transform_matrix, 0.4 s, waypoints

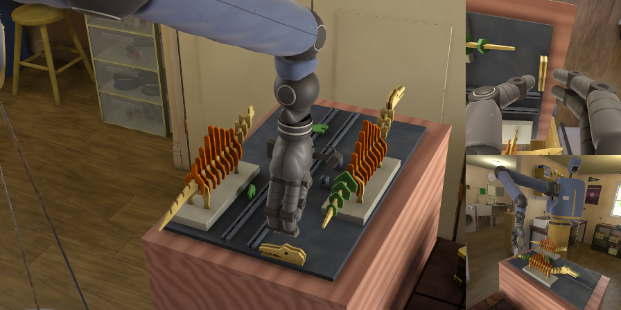R 640 -534 108, -6 -4 -100, -65 -76 7, 27, tips 0 -25 177, 15 24 178, -15 24 178. Base. Camera 283 -1552 927, 21 82 -53, 96 -27 -5
matrix: 0.760 -0.647 -0.061 0.640 -0.649 -0.760 -0.036 -0.534 -0.023 0.066 -0.998 0.108; gripper: 0.027; thumb: 0.000 -0.025 0.177; index: 0.015 0.024 0.178; middle: -0.015 0.024 0.178
base: 0.000 0.000 0.000

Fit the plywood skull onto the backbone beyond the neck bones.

matrix: 0.755 -0.654 -0.047 0.640 -0.656 -0.754 -0.044 -0.537 -0.007 0.064 -0.998 0.040; gripper: 0.026; index: 0.015 0.023 0.178
base: 0.000 0.000 -0.001
